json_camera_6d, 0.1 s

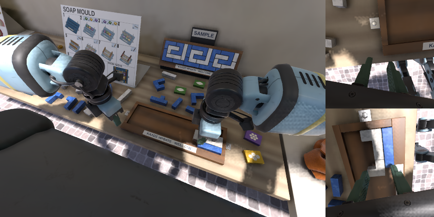R 130 87 446, 0 60 80, -23 78 -58, 44. L -174 38 469, 1 60 80, 76 51 -39, 30. Base. Head 21 53. Camera 1326, 0 -60 -80
{"right": {"position": [0.130, 0.087, 0.446], "rotation": [0.973, 0.184, -0.141, -0.232, 0.780, -0.582], "gripper": 0.044}, "left": {"position": [-0.174, 0.038, 0.469], "rotation": [0.647, -0.616, 0.449, 0.762, 0.513, -0.395], "gripper": 0.030}, "base": [0.000, 0.000, 0.000], "head": [0.366, 0.926]}

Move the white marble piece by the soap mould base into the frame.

{"right": {"position": [0.156, 0.107, 0.420], "rotation": [0.998, -0.054, 0.038, 0.066, 0.800, -0.597], "gripper": 0.033}, "left": {"position": [-0.216, 0.004, 0.495], "rotation": [0.647, -0.616, 0.448, 0.762, 0.514, -0.393], "gripper": 0.030}, "base": [0.000, 0.000, 0.000], "head": [0.365, 0.926]}
